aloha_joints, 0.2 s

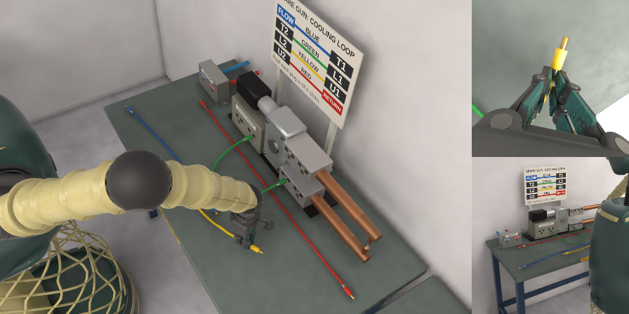R joints 146 37 -4 114 -52 -37 85, 620 -467 59, -1 0 -100, -91 -42 1, 9. Torso joints 647. Camera 227 -1034 1321, 34 54 -78, 85 -52 1
[2.549, 0.647, -0.072, 1.992, -0.902, -0.638, 1.475, 0.08, 0.647]

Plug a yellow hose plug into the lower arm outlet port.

[2.485, 0.685, 0.050, 1.914, -0.943, -0.720, 1.201, 0.00, 0.647]
